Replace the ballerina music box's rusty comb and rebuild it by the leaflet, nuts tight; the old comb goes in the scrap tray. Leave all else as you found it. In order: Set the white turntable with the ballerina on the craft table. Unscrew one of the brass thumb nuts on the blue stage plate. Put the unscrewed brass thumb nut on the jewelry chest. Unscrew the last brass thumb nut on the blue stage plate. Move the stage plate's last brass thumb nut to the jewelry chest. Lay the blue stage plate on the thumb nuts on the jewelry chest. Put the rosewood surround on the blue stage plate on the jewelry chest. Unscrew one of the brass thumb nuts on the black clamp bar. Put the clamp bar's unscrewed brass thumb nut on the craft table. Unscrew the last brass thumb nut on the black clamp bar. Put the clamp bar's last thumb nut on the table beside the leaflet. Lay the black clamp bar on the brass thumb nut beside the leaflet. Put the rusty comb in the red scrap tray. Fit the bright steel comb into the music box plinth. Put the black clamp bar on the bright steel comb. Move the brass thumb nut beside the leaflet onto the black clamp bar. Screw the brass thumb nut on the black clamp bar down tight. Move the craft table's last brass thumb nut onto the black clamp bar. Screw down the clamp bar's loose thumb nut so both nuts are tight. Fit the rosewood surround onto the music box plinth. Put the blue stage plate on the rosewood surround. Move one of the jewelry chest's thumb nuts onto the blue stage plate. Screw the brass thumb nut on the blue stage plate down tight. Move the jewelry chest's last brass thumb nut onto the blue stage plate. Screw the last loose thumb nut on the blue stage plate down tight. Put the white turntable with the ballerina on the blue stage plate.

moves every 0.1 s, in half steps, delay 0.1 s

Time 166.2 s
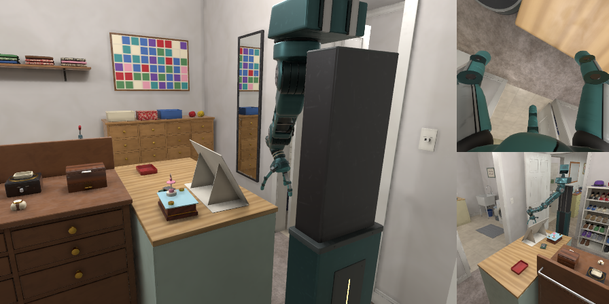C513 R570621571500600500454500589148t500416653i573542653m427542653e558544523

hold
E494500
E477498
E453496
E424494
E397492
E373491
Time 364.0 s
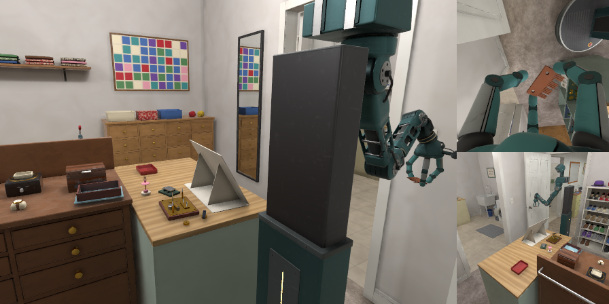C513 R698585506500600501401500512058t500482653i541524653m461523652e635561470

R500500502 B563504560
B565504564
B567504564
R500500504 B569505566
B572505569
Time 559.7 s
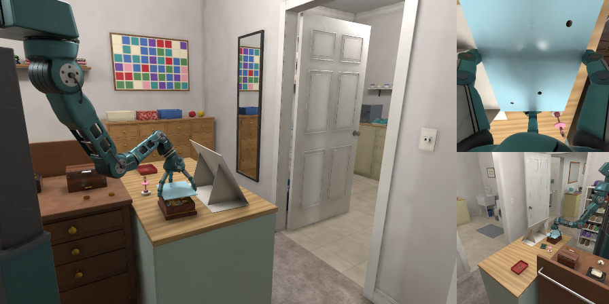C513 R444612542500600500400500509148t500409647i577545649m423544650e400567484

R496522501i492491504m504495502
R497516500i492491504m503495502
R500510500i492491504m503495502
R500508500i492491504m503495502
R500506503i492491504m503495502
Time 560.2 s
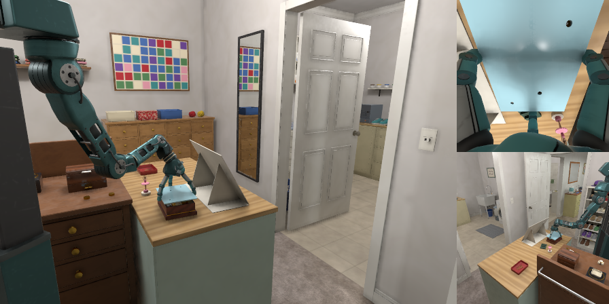C513 R443617542500600500400500509148t500409648i577545649m423544649e400568484

R497506503i492491504m503495502
R497502500i492491504m503495502
R496500495i492491504m503495502
R501500494t501509503i493491504m503495502
R505500496t501509503i493491504m503495502
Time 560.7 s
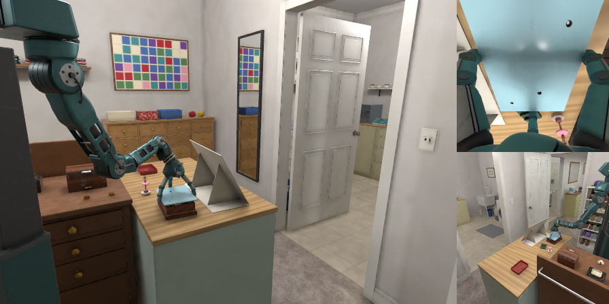C513 R443618542500600500400500509148t500408648i577545649m423544649e399568483

R506500501t501509503i493491504m503495502
R504498505i492490504m503495502
R499500506i492490504m503495502
R494500505t501510504i492490504m503495502
R496502501t501509503i492490504m503495501
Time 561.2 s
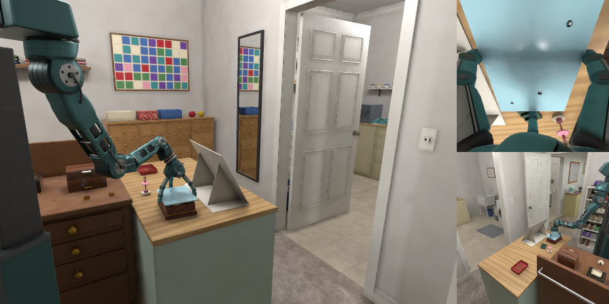C513 R444619543500600500400500509148t500409648i578545649m423544649e400568484

R497504497t501509503i493490504m502495501
R500508497i492490504m502496501
R502510499i492490504m502495502
R500510500i492490504m502495502
R500510500i492490504m502495502
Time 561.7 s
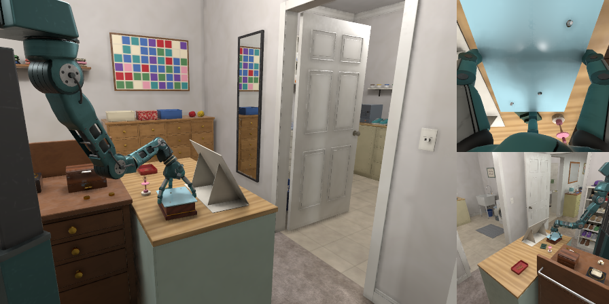C513 R443621542500600500400500509148t500409648i577545649m424544649e400568483

Rt501508504i492490505m502495502
Rt501508504i492490505m502495502
Rt501509504i492490505m502495502
Rt501510504i492490504m502495502
Rt501510503i492490504m502495501
Rt501509503i492490504m502495501
Rt501507502i494493503m502497501
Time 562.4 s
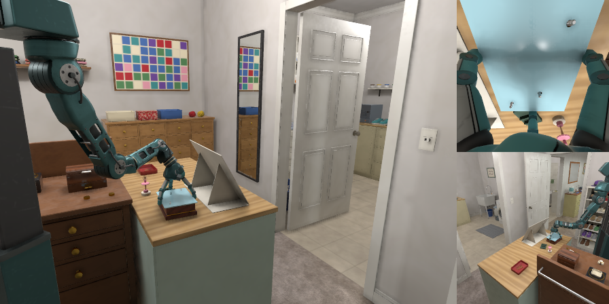C513 R443622542500600500400500509148t500409648i578545649m424544649e399568483

Rt500502501i498497501m500499501
Rt500499500i501500500m499500500
Rt500498499i501501499m499501499
Rt500498499i501501499m498501499
Rt500498498i502501498m497502498
Rt500494496i505503496m494503496
Rt500493495i508504494m493504494
Ri506503496m494504495
hold
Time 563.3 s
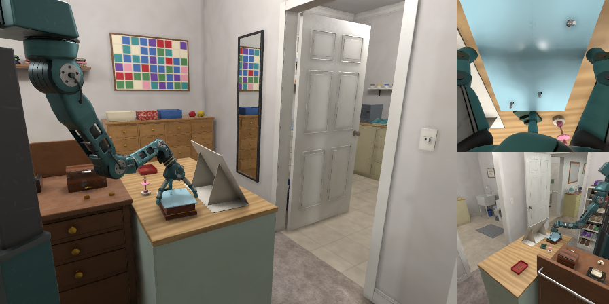C513 R443622542500600500400500509148t500400643i585549643m416548644e399568483

hold
hold
Rm499501499
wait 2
R500476500t500506505i495497504m504498504
R497448500t500512509i490494508m509495508
R483428498500496500500t500512508i490494508m510494508
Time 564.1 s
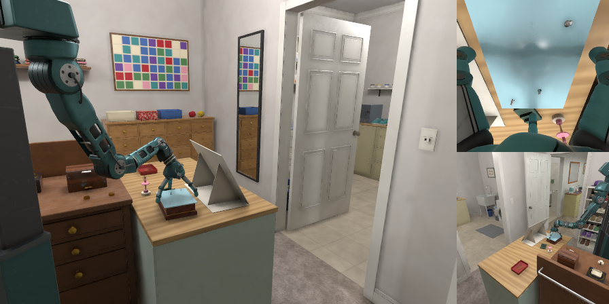C513 R443618542500600500400500509148t500402644i585549644m414550643e399568483

R465428495498492501500t500512507i490494507m511493508
R436452490498484501500t500510504i489494504m512493505
R412482489498476501500t500507502i489494502m511494503
R399498489498472501500t500506501i491495501m510494501
R397502488500472500500t500504500i490494500m510494500
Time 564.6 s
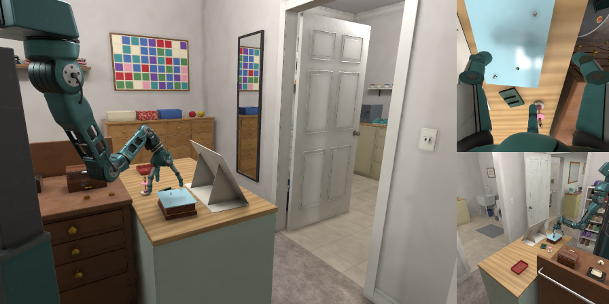C513 R428606540500600500400500494142t500418653i568539652m432539653e394570481

R397504488500472500500t500505500i490494500m510494500
R399504486498472501500t500508500i490494500m510494500
R400502488500472503500t500509500i490494500m510494500
R399502489500472503500t500509500i490494500m510494500
R399504489500474503500t500508499i490494500m510494500
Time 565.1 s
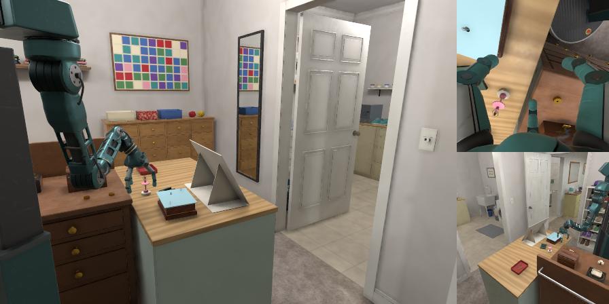C513 R400607537500600500405500468112t500430653i553531652m447531653e384574471

R399504489500474500500t500509499i490494500m510494500
R397504488500472500500t500509500i490494500m510494500
R397502488500472503500t500510500i490494500m510494500
R402502490500474503500t500510500i490494500m510494500
R407502490500474503500t500510500i490494500m511494500
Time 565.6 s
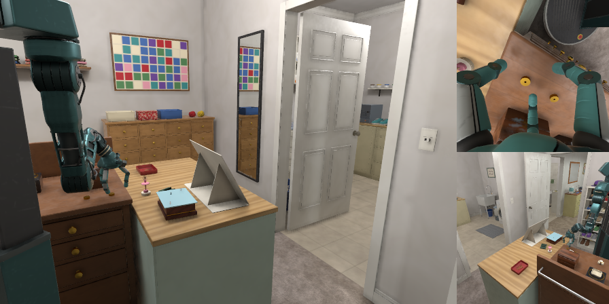C513 R372607534501600500416500446080t500444653i538522653m462522653e378575467

R414502490500476503500t500510500i489494500m511494500
R424502492498480501500t500512500i489494500m511494500
R435502493498482501500t500512500i491495500m505497500
R447502494501484502500t500512500i495497500m505497500
R461500496501488502500t500512500i497498500m503498500
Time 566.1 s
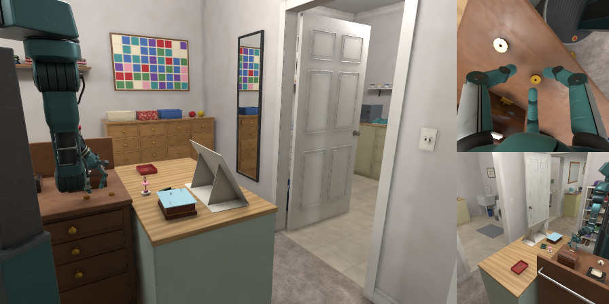C513 R352608532500600500429500430047t500461653i524514653m475515653e372574467

R472500497t500509500m501499500
R483500498498496501500t500503499i494497498m506496498
Rt500502500i499500500m501499500
Ri499499499m502499499
Rt500505499i496498498m504498498
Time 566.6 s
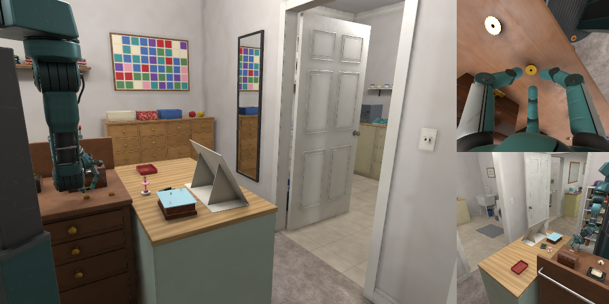C513 R346608531500600500432500426034t500472652i520512652m479512652e370574468

Rt500503500i502501500m499501500
Rt500502499i498499499m502499499
Rt500500501i504502502m497502502
Rm498501501
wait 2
R503514503
R502528506502502499500
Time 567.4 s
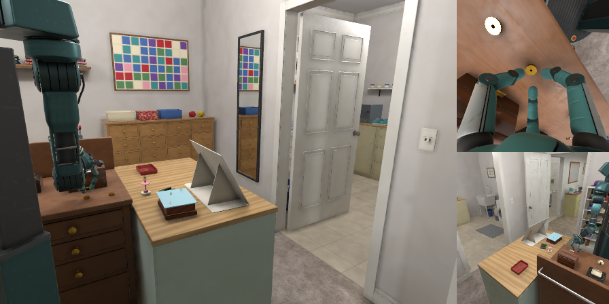C513 R346608531500600500432500426034t500474653i522513653m479512652e370574468

R501534504
R498534501
R500530500
R500522500
hold
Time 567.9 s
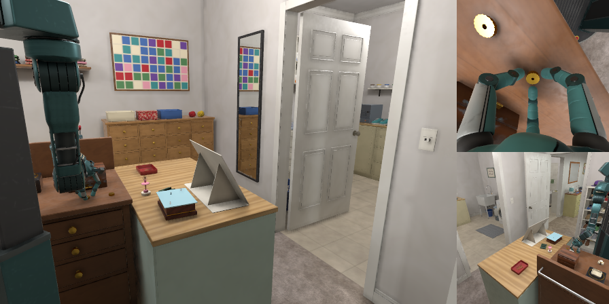C513 R347617532500600500432500427034t500474653i522513653m478512652e371574466

R500502500
R500500500
hold
Rt500503500i497498500m502499500
Rt500506500i495497500m504498500
hold
Rt500506500i495497500m504498500
Rt500506500i495497500m504498500
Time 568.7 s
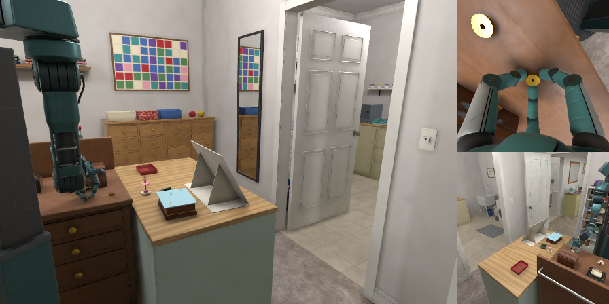C513 R347618532500600500432500427026t500479653i518511653m481511652e371574466

Rt500506500i495497500m504498500
Rt500502499i497498499m502499499
Rt500505497i493496496m506496497
Rt500508495i489494493m510494494
Rt500510495i488493493m511493494
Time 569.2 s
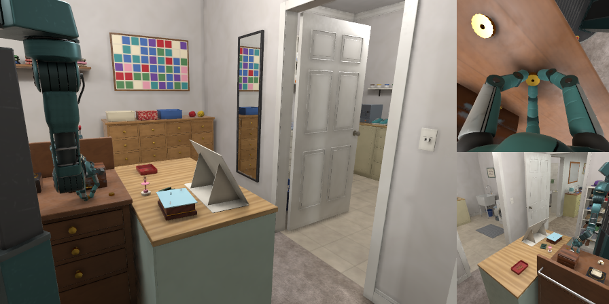C513 R347618532500600500432500427020t500482653i516509653m483510653e371574466

hold
Rt500509496
hold
Ri489494495
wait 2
R500496500
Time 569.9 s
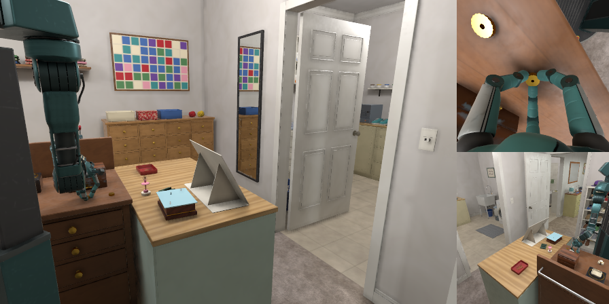C513 R347618532500600500432500427019t500483652i515509652m484509652e371574466

R500492500
R500488500
R500484500
R500468500
R504454499
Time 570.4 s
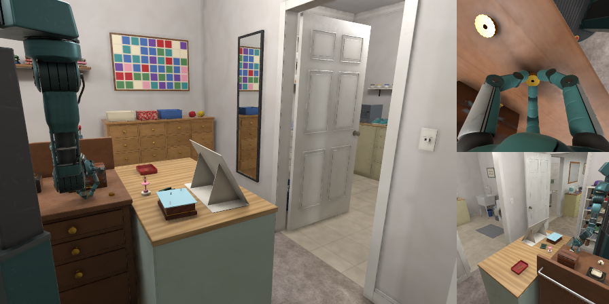C513 R347615532500600500432500427019t500483652i515509652m484509652e371574466

R526448497
R553450493500502500500
R581470489500504500500
R597492486500506500500
R604502485500506500500
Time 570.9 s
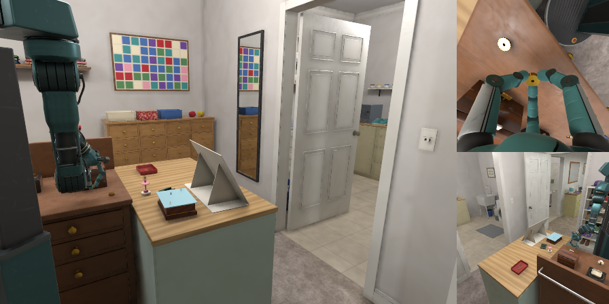C513 R357604531500600501431500428019t500483652i515509652m484509652e374575466

R605504487500506500500
R604504485499506498500
R604502485499506498500
R604502485500506497500
R604502485502506499500
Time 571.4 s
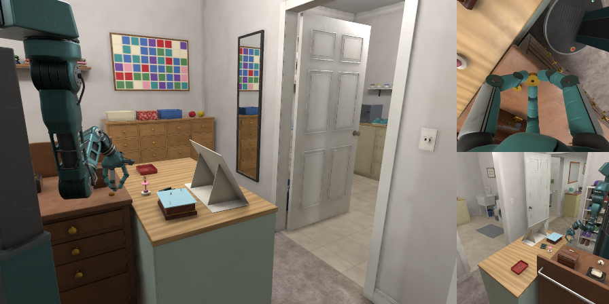C513 R385605527499600500427499432019t500483652i515509652m484509652e382577457

R604504485500506500500
R604502485500506497500
R602502487500506497500
R598502488
R591502488500504497500
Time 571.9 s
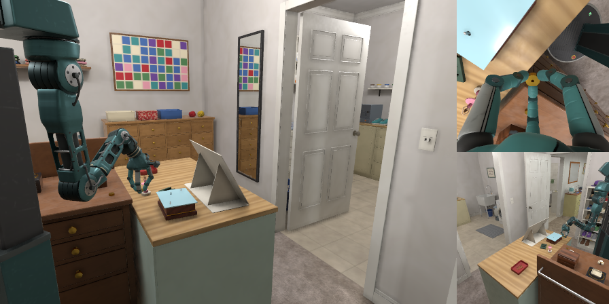C513 R413605523499600500423500436019t500483652i515509652m484509652e386577454

R584502489500506497500
R574502489500506500500
R565502491500504500500
R553500493
R543500493500502497500
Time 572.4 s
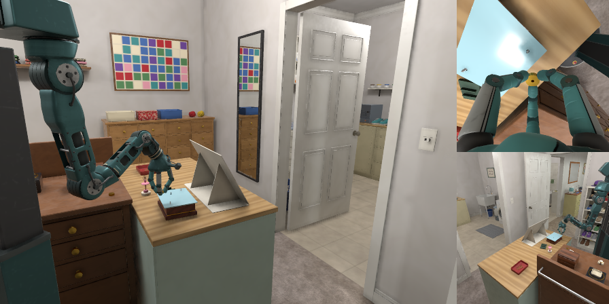C513 R435606520499600500420499440019t500483652i515509652m484509652e390576458

R533500496
R523500497
R512500498500502500500
hold
hold
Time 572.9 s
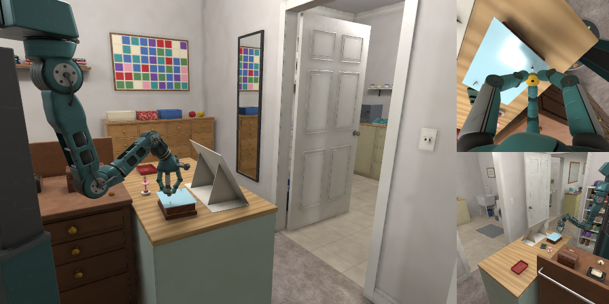C513 R443606519500600500420500441019t500483652i515509652m484509652e393576460

hold
hold
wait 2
R501514502
R503526500
R502526499500498500500
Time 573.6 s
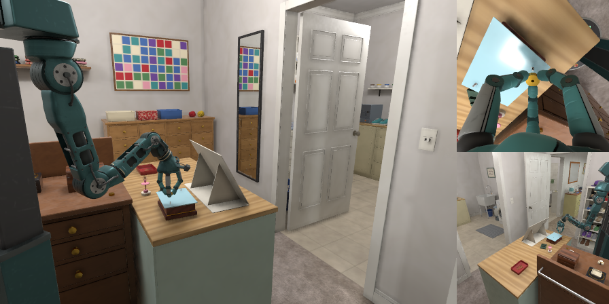C513 R443608519500600500419500441019t500483652i515509652m484509652e393576460

R500520500
R500516500
R500514500
R500512500
R500510500
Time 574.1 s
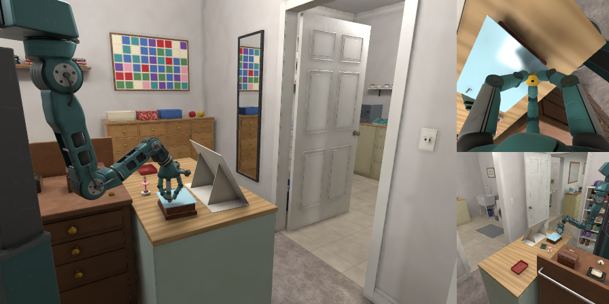C513 R443613519500600500420500440019t500483652i515509652m484509652e392576458

R500508500
R500506500
R500506500
R500508500
R500508500
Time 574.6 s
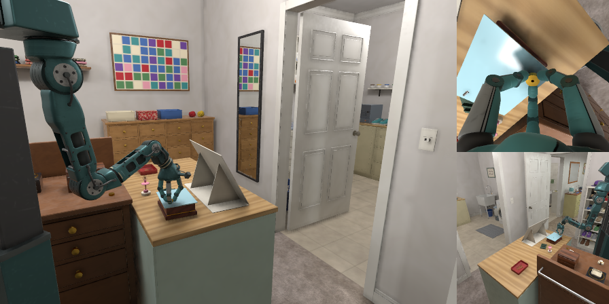C513 R443615519500600500420500440019t500483652i515509652m484509652e391576458

R500508500
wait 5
R500502500t500504498i494497497m505496497
R501504502t500501500i499500500m501500500
R501502502t500499500i501500500m499500500
R500500500t500498500i501501500m499501500
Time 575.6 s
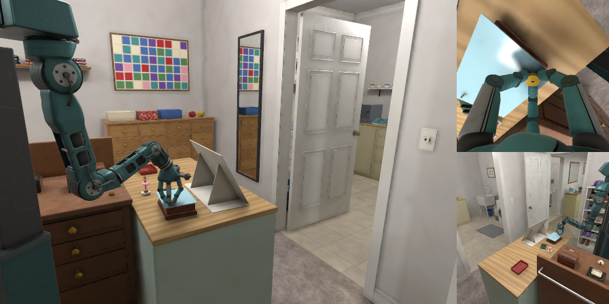C513 R443617519500600500420500440021t500482653i516509653m483510652e391576457

R500500500t500498500i502501500m498501500
R500498500t500497500i502501500m498501500
R500496500t500494500i505503500m495503500
R500494503m496502500
R508496507m498501500
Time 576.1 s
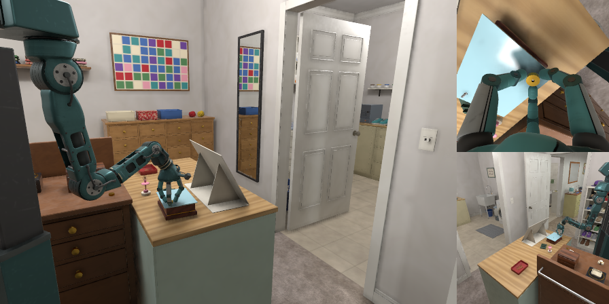C513 R443616519500600500420500440030t500477653i520511653m479512652e391576457

R517498512
R525500518
R524500520
R496500511
R462500497
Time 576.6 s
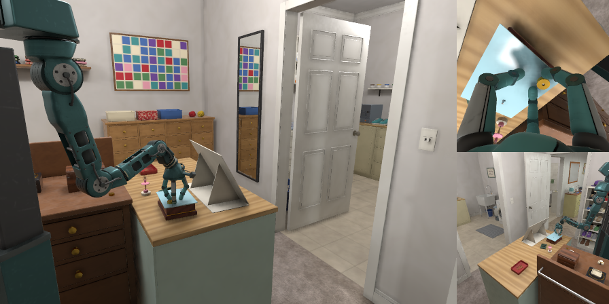C513 R448616523500600500420500440034t500475653i522513653m478513652e395576461

R445500493
R445500493500500500500i497498499
R476500483i495497498
R514500466
R533502455i499500500
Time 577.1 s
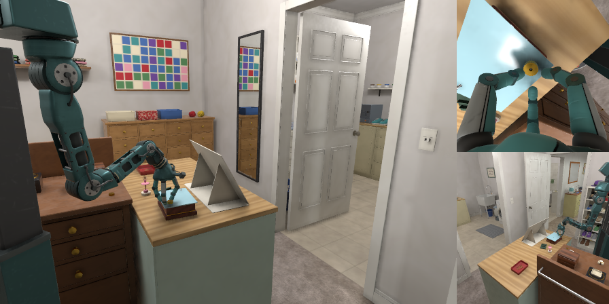C513 R438616520500600500420500440034t500474653i522513652m478513652e390577456

R535502454
R527502489
R521498529
R520500550
R521498555
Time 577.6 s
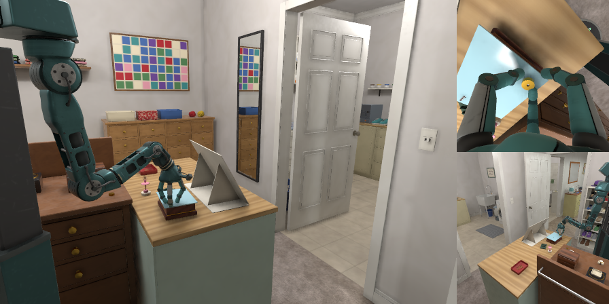C513 R445616517499600500420500440037t500474653i522513653m474515654e391576457

R498500532m505497499
R465500505
R446500490m501500500
R438500491
R459498500i495497498
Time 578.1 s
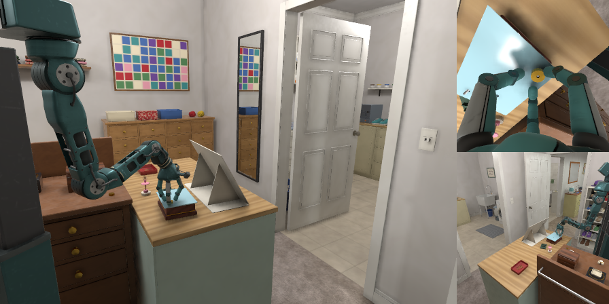C513 R440616521500600500420500440036t500475653i525514654m479512653e392576459

Ri498499499
hold
R504502499
hold
hold
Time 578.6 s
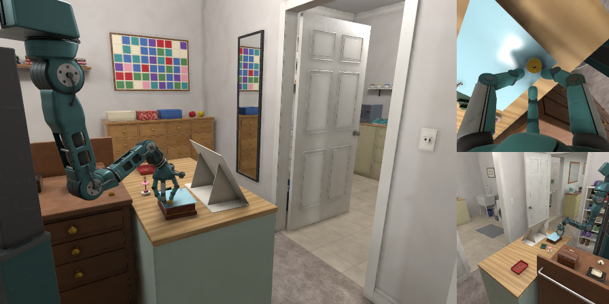C513 R437616522500600500420500440033t500475653i522512652m479512653e390577457

hold
R497500500
hold
R500500500
hold
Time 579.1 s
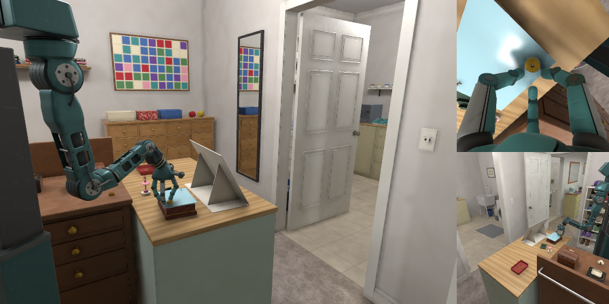C513 R437616522500600500420500440033t500475653i522512652m479512653e390577457

hold
R513500482
R528500465
R535500454
R535502454
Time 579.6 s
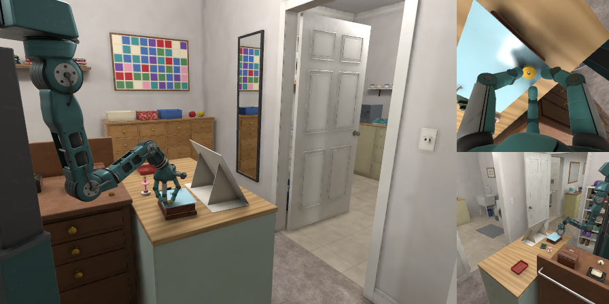C513 R440615518500600501420500440036t500471654i522512652m479512653e389577455

R526502487t500505498
R521498529t500502499
R522500552
R522498556
R498500532m505497498
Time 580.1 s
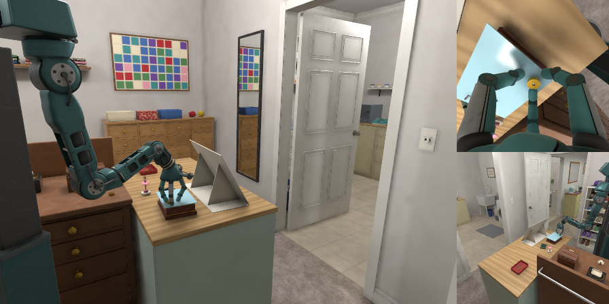C513 R447616520500600500420500440036t500475652i522512652m474515654e393576459

R465500505
R446500490
R442500488m499500500
R472498481
R513500469
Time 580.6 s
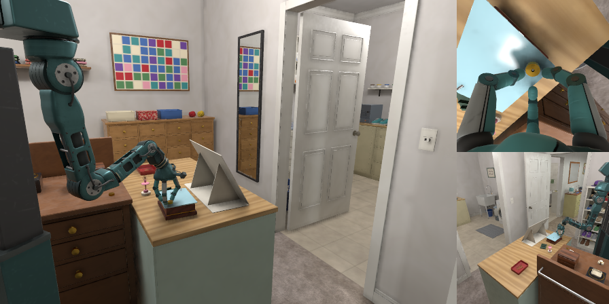C513 R438616520500600500420500440034t500475652i523513653m478513652e390577457

R536502458
R538506454t500501500
R529506485t500502500
R521500526
R520498550
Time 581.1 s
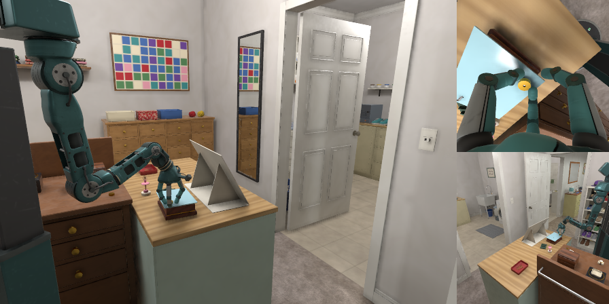C513 R445616514500600500420500440035t500475652i522513652m477513652e390577455

R520498556m503498500
R498500532m506497499
R467502504m503498499
R446500490m501500500
R442498488
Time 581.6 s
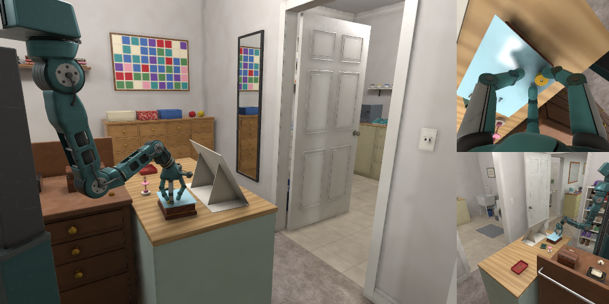C513 R444616522500600499420500440035t500475652i525514653m479512652e393576460

R473498483
R513502469
R536502458
R536504453
R527504483
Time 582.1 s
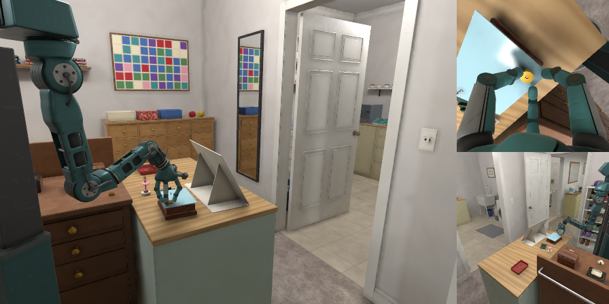C513 R442616515500600500420500440035t500472653i522513652m478513653e389577455

R521498526
R520498550
R521498558m502499499
R499502534m505497498
R468502505
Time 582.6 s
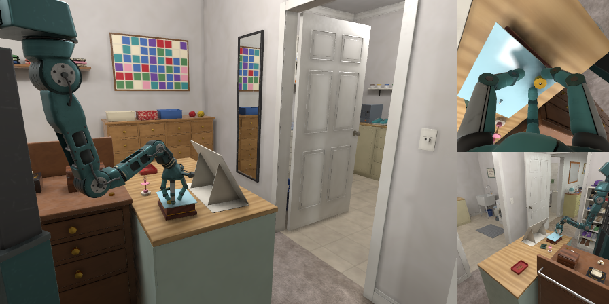C513 R447616522500600500420500440034t500475653i522513652m477513653e394576461

R447500489m501500500
R442498488
R472498481
R512502470
R534504460
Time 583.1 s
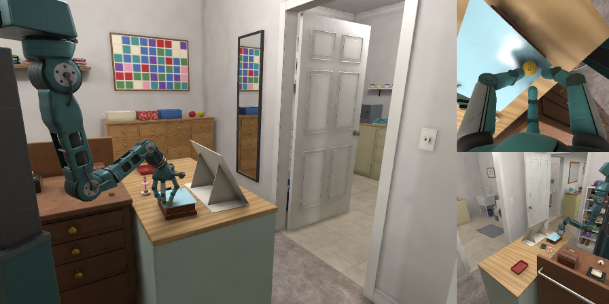C513 R438615519500600501420501440034t500474653i522513652m478513653e389577456

R536504453
R529504482
R523498525
R519498552
R521498558
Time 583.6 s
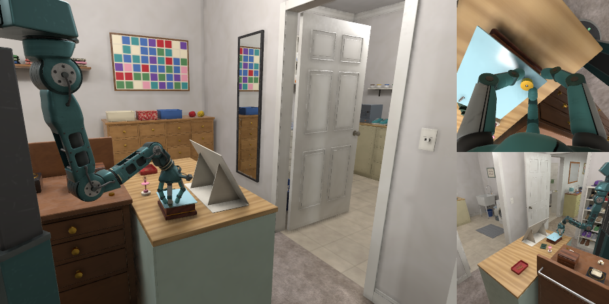C513 R445616516499600500420499440037t500475653i522513652m474515654e391577456

R499502534m505497498
R467502506
R446498490
R440498487m499500500
R472500481
